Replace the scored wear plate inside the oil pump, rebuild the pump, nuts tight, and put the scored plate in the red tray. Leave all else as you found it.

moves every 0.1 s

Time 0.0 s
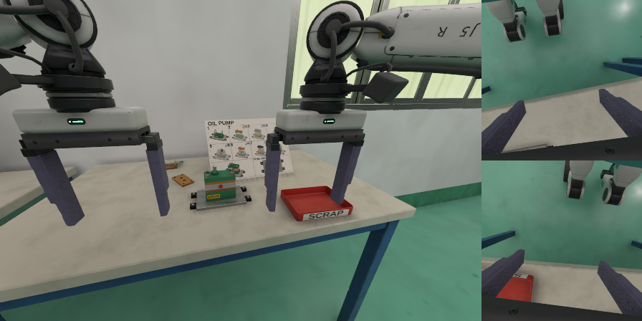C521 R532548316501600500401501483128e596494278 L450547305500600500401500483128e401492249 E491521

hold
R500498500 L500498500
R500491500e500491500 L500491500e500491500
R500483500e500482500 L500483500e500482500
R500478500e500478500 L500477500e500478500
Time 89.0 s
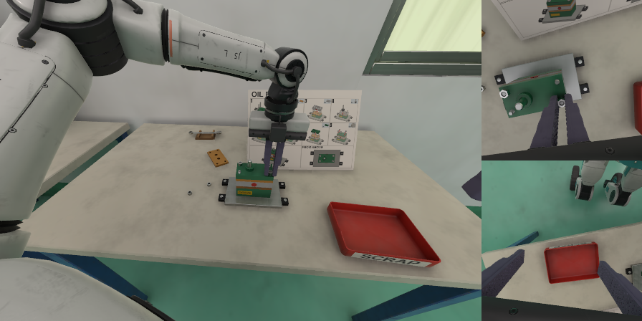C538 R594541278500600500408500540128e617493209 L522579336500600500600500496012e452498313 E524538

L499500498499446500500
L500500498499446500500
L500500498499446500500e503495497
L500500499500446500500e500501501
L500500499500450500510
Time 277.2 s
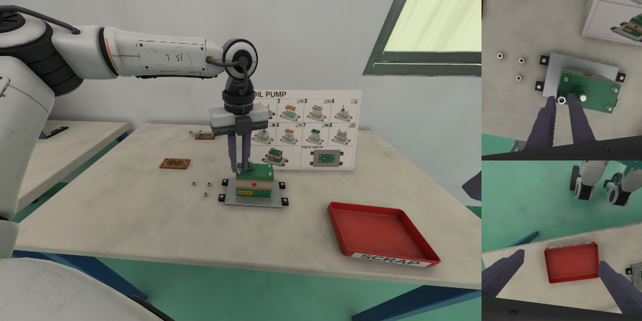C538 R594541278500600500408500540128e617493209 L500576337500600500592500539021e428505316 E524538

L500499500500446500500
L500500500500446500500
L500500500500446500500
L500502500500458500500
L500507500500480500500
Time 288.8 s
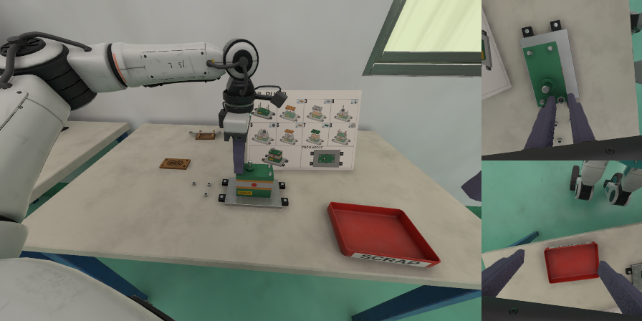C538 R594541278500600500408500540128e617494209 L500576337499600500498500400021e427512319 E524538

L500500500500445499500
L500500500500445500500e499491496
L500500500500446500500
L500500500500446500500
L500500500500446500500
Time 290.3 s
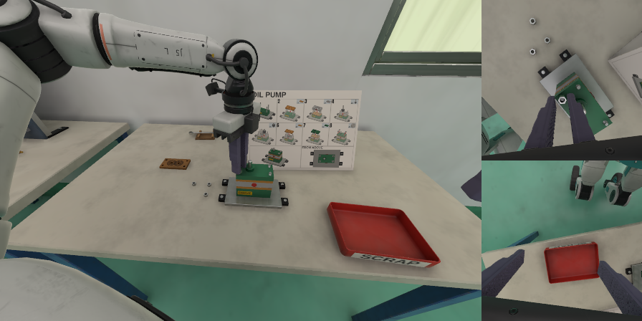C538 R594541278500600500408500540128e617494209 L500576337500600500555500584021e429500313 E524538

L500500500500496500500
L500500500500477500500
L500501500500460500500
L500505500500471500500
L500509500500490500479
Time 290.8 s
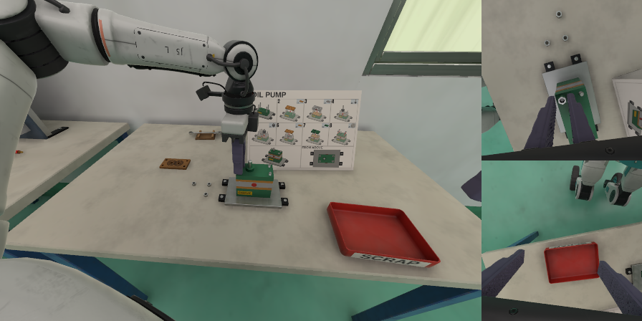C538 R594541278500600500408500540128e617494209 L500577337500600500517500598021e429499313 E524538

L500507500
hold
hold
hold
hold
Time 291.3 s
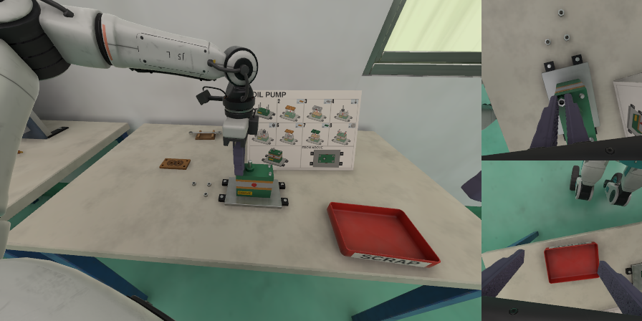C538 R594541278500600500408500540128e617494209 L500579337500600500516500599012e430499313 E524538

L500500499500504500500
L500500499500524500500
L500500499500546500500
L500500499500555500500e497509504
L500500499500557500500
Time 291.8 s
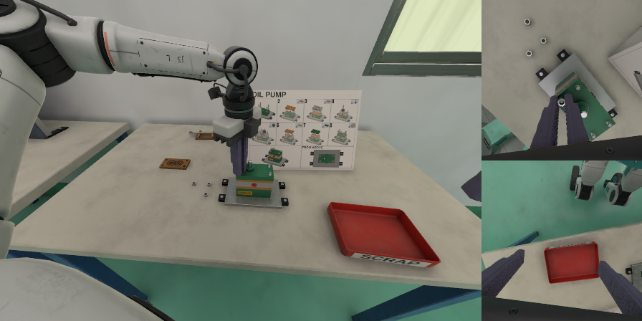C538 R594541278500600500408500540128e617494209 L500579337500600500559500581012e429502314 E524538

L500500500500557500500
L500500500500557500500
L500500500500557500500
L500500500500557500500e499507503
L500500500500557500500
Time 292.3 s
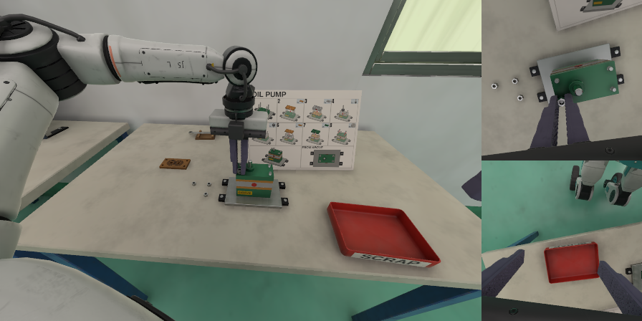C538 R594541278500600500408500540128e617493209 L500579337500600500596500474012e427508317 E524538

L500500500500556500500
L500500500500556500500
L500500500500557500500e500505502
L500500500500557500500
L500500499500556500500
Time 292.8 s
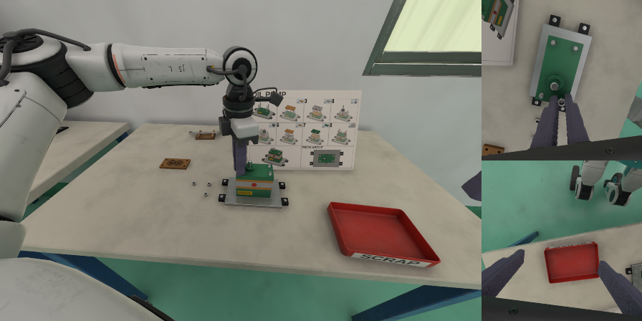C538 R594541278500600500408500540128e617493209 L500579337500600500521500402012e427512319 E524538

L500500499500556500500
L500500499500557500500
L500500499500557500500e500505502
L500500499500557500500
L500500499500557500500
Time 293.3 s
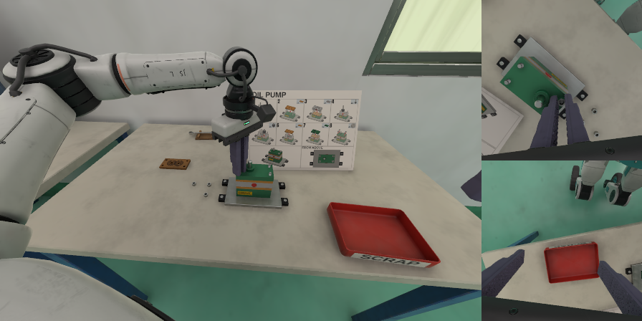C538 R594541278500600500408500540128e617494209 L500579337500600500423500436012e427517320 E524538

L500500499500556500500
L500500499500556500500e499505501
L500500499500557500500
L500500499500557500500
L500500499500553500510e500504501
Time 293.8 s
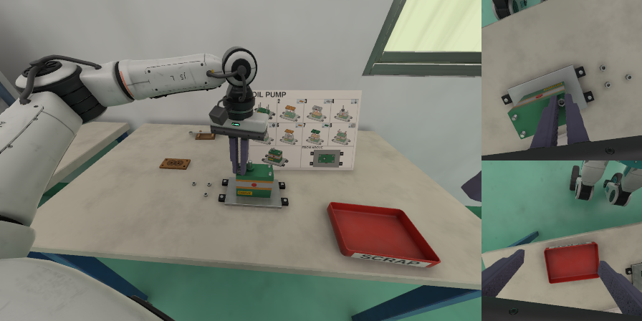C538 R594541278500600500408500540128e617494209 L500579337500600500404500528012e427520321 E524538

L500500499500532500505
L500500499500511500500
hold
hold
hold
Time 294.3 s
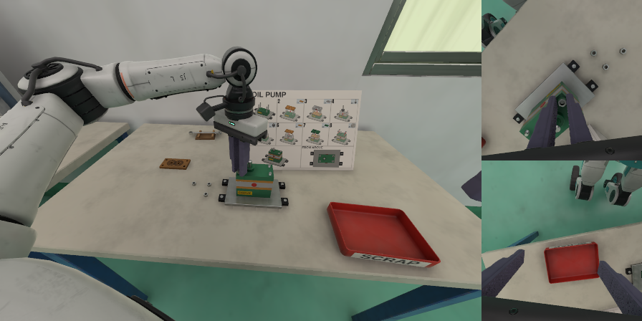C538 R594541278500600500408500540128e617494209 L500579337500600500423500564017e427521321 E524538

L500499500500497500500
L500494500500488500500
L500490500500476500504
L500492500500462500500
L500497500500451500500e500492498
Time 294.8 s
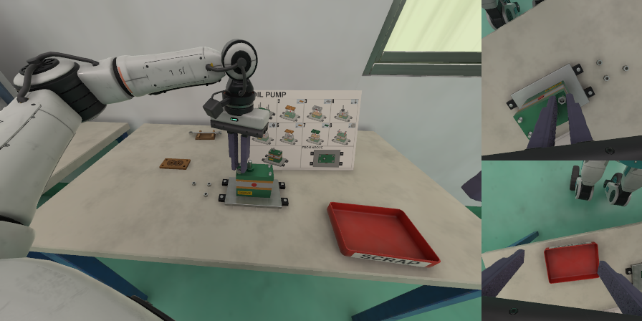C538 R594541278500600500408500540128e617494209 L500577337500600500409500541017e427519321 E524538

L500500500500447500500
L500500500500446500500
L500501500500446500500e500492497
L500501500500446500500
L500499500500445499500
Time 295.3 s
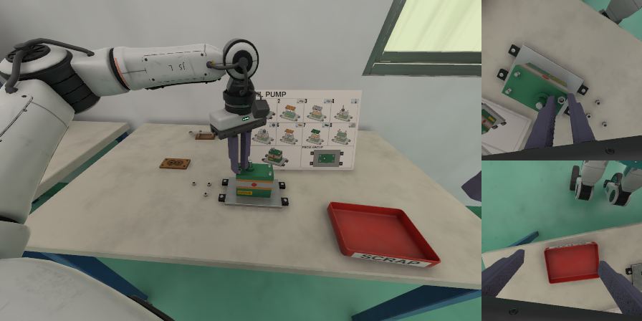C538 R594541278500600500408500540128e617494209 L500576337499600500424500435021e427514320 E524538

L500499500500445499500
L500500500500446500500
L500501500500446500500e501491497
L500500500500446500500
L500499499500446500500
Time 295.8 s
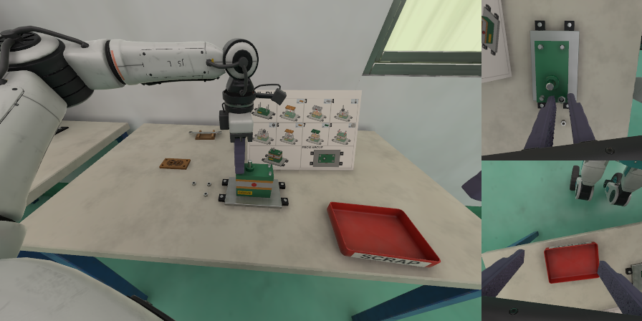C538 R594541278500600500408500540128e617493209 L500576337499600500519500402021e427511318 E524538

L500500500500446500500
L500500500500446499500e500491496
L500500500500445499500
L500500500500446500500
L500500500500446500500
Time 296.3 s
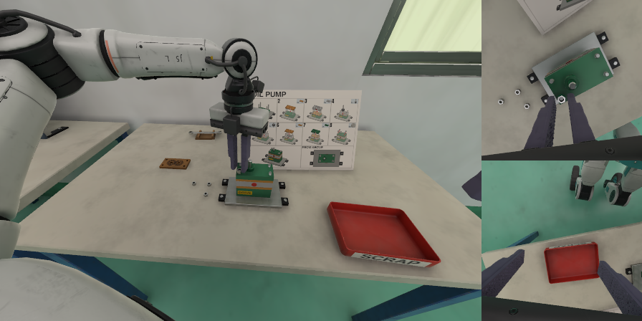C538 R594541278500600500408500540128e617493209 L500576337500600500591500458021e427507316 E524538

L500500500500446500500e502488495
L500500500500446500500
L500500500500446500500
L500500500500446500500
L500500500500445500500
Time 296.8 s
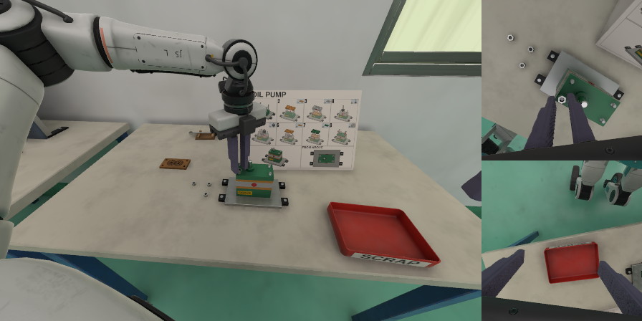C538 R594541278500600500408500540128e617494209 L500576337500600500576500565021e428501314 E524538

L500500500500445500500e504488494
L500501500499450500500
L500505500499469500500
L500510500500490500479
L500508500500499500500
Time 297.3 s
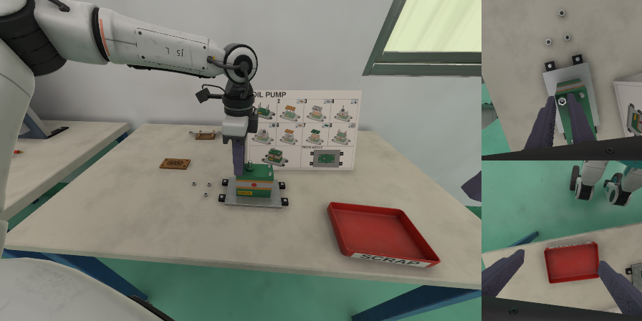C538 R594541278500600500408500540128e617494209 L500579337500600500516500599021e430498312 E524538

hold
hold
hold
hold
L500500499500504500500
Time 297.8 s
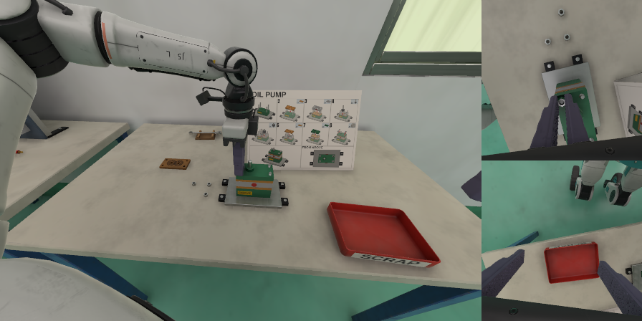C538 R594541278500600500408500540128e617494209 L500579337500600500516500599012e430498312 E524538

L500500499500524500500
L500500499500546500500
L500500499500555500500
L500500499500557500500e497509504
L500500499500557500500
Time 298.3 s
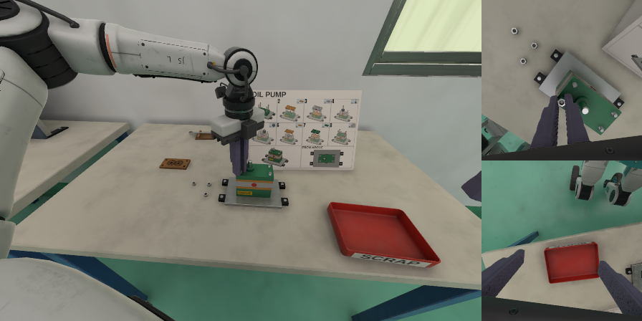C538 R594541278500600500408500540128e617494209 L500579337500600500582500557012e429503315 E524538

L500500499500557500500
L500500499500557500500
L500500499500557500500e498508503
L500500500500556500500
L500500499500556500500
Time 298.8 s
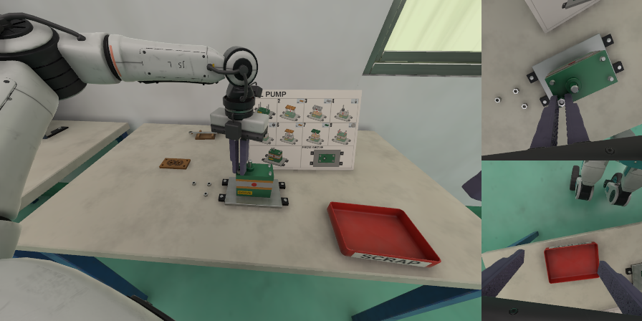C538 R594541278500600500408500540128e617493209 L500579337500600500589500454012e428508317 E524538

L500500499500557500500
L500500499500557500500e499507503
L500500499500556500500
L500500499500556500500
L500500499500557500500e500506502
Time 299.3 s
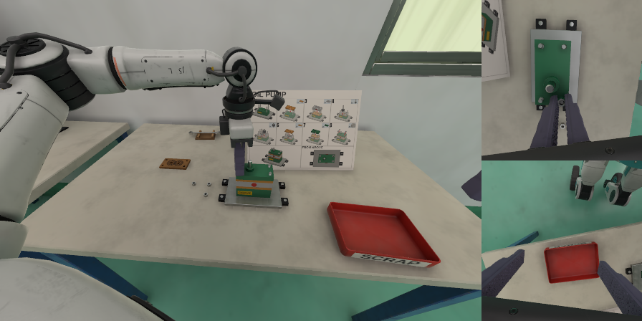C538 R594541278500600500408500540128e617493209 L500580337500600500500500400012e427513319 E524538

L500500499500557500500
L500500499500557500500
L500500499500553500500
L500500499500532500500
L500500499500511501500
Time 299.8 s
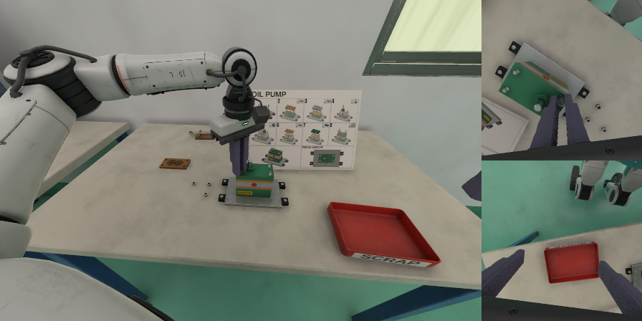C538 R594541278500600500408500540128e617493209 L500579337500600500420500440012e427517320 E524538

hold
hold
L500500499500523500500e500499500
L500500499500548500500
L500500499500556500500
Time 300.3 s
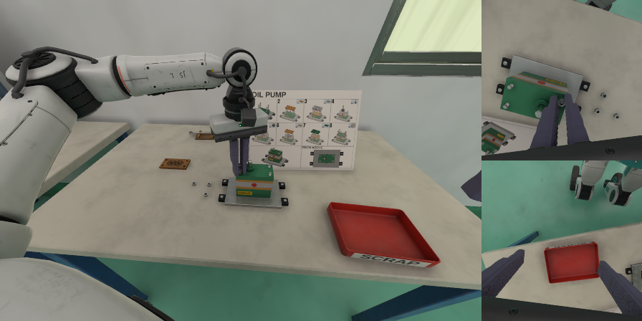C538 R594541278500600500408500540128e617494209 L500580337500600500403500475012e427518320 E524538

L500500499500556500500
L500500499500556500500e500504501
L500500499500553500510
L500500499500533500505
L500500499500511500500
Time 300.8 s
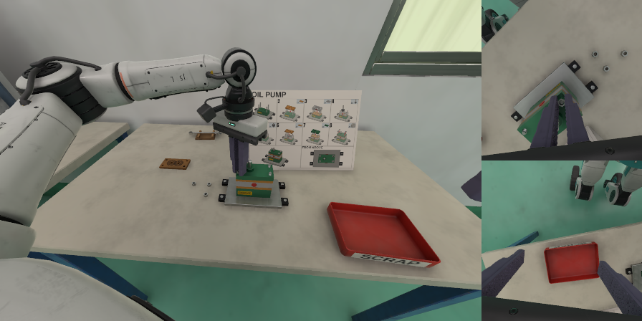C538 R594541278500600500408500540128e617494209 L500580337500600500420500560012e426520321 E524538

hold
hold
hold
L500499501500498500500
L500493501500488500500
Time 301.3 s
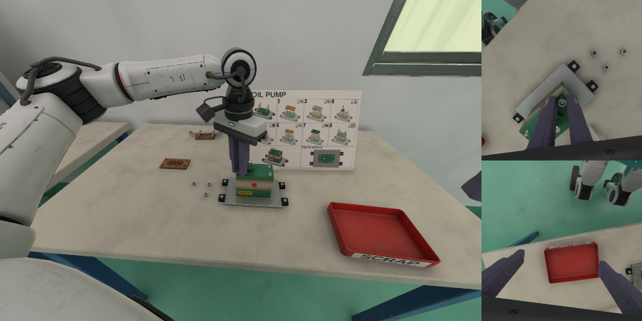C538 R594541278500600500408500540128e617494209 L500580337500600500422500563017e426520321 E524538

L500489500500476500504
L500492500500462500500
L500497500500451500500e501492498
L500500500499447500500
L500500500500446500500e500491497
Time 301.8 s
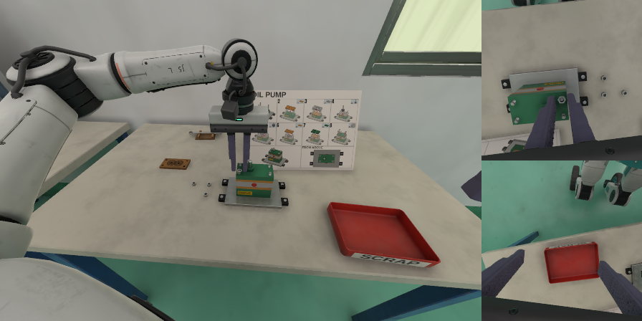C538 R594541278500600500408500540128e617494209 L500576337500600500400500492021e427517320 E524538

L500500500500445500500
L500499500500446500500
L500500499500446500500
L500500499500446500500e500492497
L500500500500446499500
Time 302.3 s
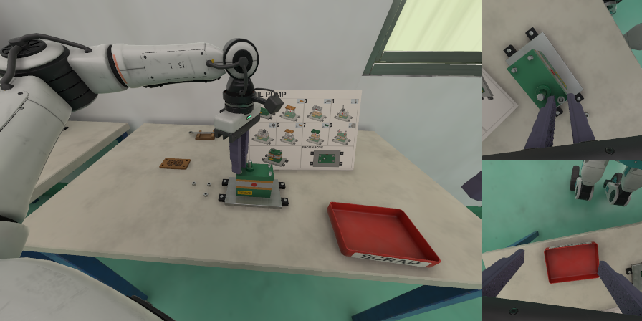C538 R594541278500600500408500540128e617493209 L500576337499600500457500410021e427512319 E524538

L500500501500445499500
L500501500500445500500
L501500500500446500500e501489496
L500499500500446500500
L500499500500446500500
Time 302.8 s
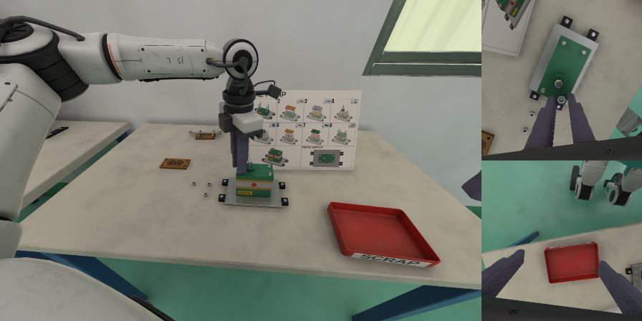C538 R594541278500600500408500540128e617493209 L500576337500600500557500418021e427508317 E524538

L500501500500446500500
L500500500500446500500
L500500500500446500500e501489495
L500500500500446500500
L500500500500446500500
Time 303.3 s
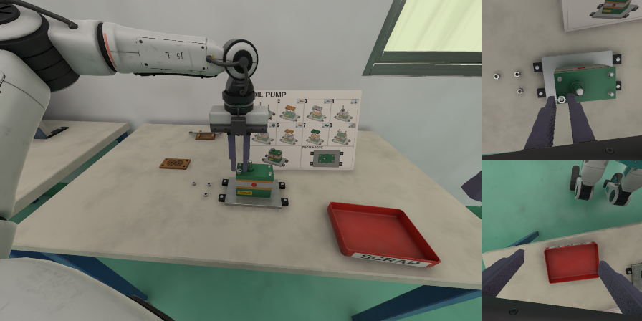C538 R594541278500600500408500540128e617494209 L500576337500600500600500508021e428504315 E524538

L500500500500445500500
L500500500500445500500e503488494
L500499500500446500500
L500499500500446500500
L500501500500450500500
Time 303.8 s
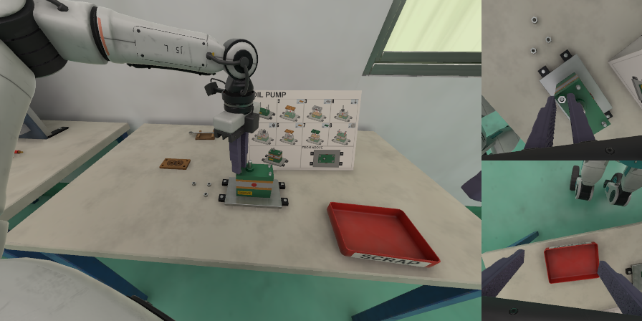C538 R594541278500600500408500540128e617494209 L500576337500600500542500591021e429498312 E524538

L500507500500469500500
L500511499500489500479
L500508500
L500503500
hold
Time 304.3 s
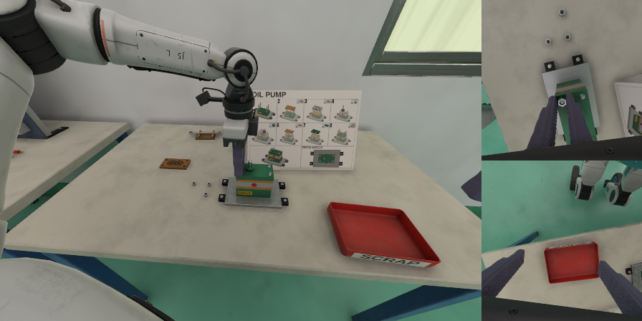C538 R594541278500600500408500540128e617494209 L500580337500600500516500599017e430497312 E524538

hold
hold
L500500499500505500500
L500500499500524500500
L500500499500545500500
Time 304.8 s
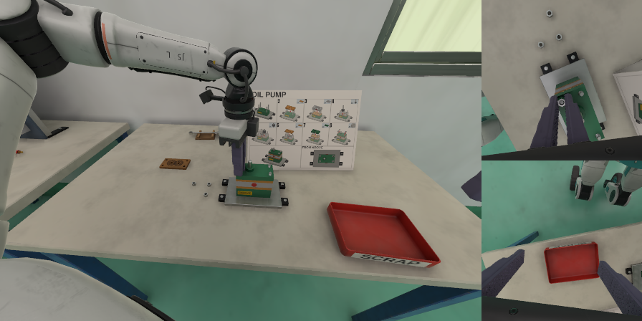C538 R594541278500600500408500540128e617494209 L500580337500600500540500592012e430498313 E524538

L500500499500555500500e497509505
L500500499500557500500
L500500499500557500500
L500500499500556500500
L500500499500556500500
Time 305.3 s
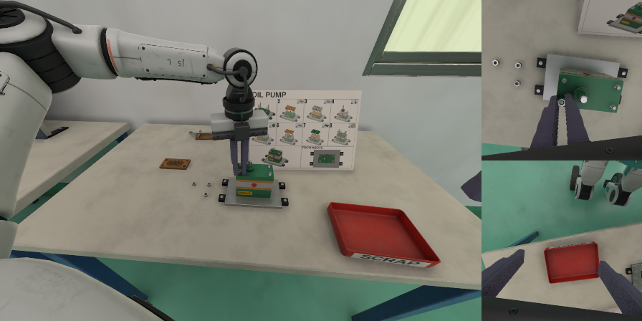C538 R594541278500600500408500540128e617494209 L500580337500600500600500509012e428505316 E524538

L500500499500557500500e499508503
L500500499500557500500
L500500499500556500500
L500500499500556500500
L500500499500557500500e499507503
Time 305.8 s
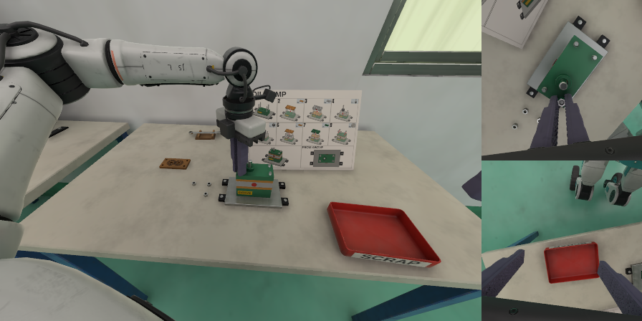C538 R594541278500600500408500540128e617493209 L500580337500600500555500416012e427510318 E524538

L500500499500557500500
L500500499500556500500
L500500499500556500500
L500500499500556500500e500506502
L500500499500556500500
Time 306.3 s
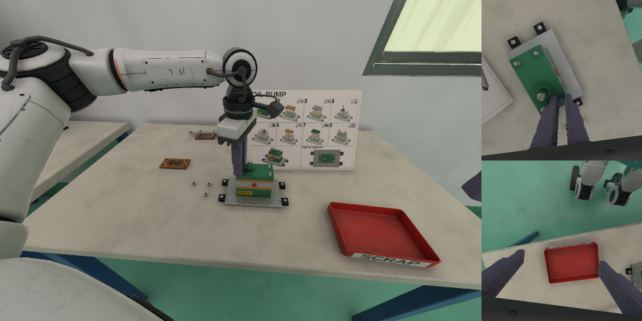C538 R594541278500600500408500540128e617493209 L500580337500600500452500412012e427514319 E524538

L500500499500556500500
L500500499500556500500e500505502
L500500499500557500500
L500500499500557500500
L500500499500555500500
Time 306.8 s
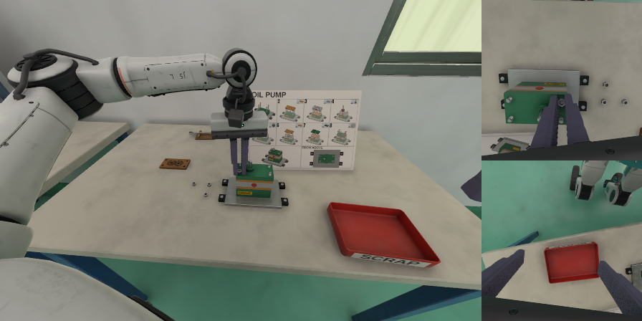C538 R594541278500600500408500540128e617494209 L500580337500600500400500500012e427518320 E524538

L500500499500548500500e500504501
L500500499500541500500
L500500499500534500500
L500500499500530500500
L500500499500529500500
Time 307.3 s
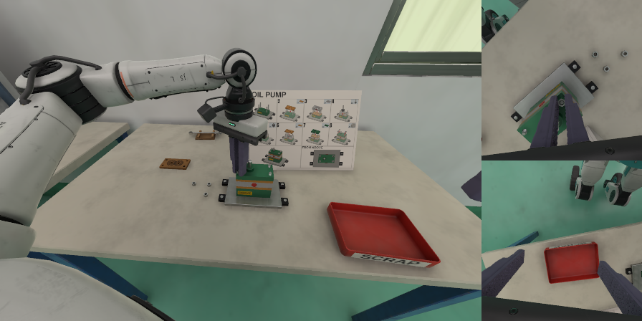C538 R594541278500600500408500540128e617494209 L500580337500600500424500564012e427520321 E524538

L500500499500529500500
L500500500500529500500e500500500
L500500500500527500500
L500500500500517500500
L500500500500507500500
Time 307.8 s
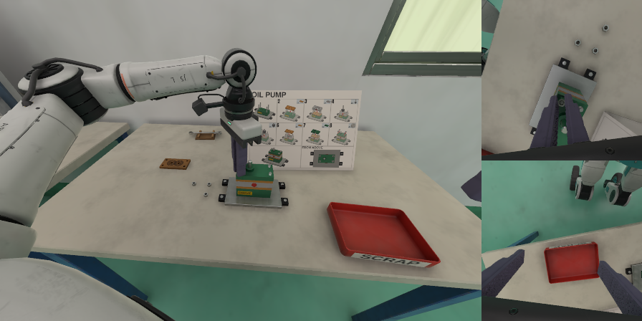C538 R594541278500600500408500540128e617494209 L500580337500600500454500589012e427521321 E524538

hold
hold
L500500500500502500510
L500500500500501500505
hold
hold
